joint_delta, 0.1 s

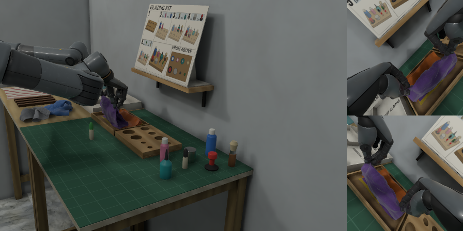R joints 68 17 -70 83 35 -74 69, 618 128 122, 0 0 -100, 98 21 0, 0, tips 15 41 124, 23 47 123, 6 50 124, -14 43 56. L joints 35 71 -41 107 56 -56 33, 626 294 134, 0 1 -100, -98 21 0, 0, tips 16 -43 124, 24 -57 124, 6 -55 126, -14 -43 56. Torso joints 651. Base. Camera 49 -1109 531, 55 77 -32, 82 -57 5

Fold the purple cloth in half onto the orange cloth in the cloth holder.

Rt509540477i498483491m500482489r500500500 Lt508459476i498518492m500523486r500500500
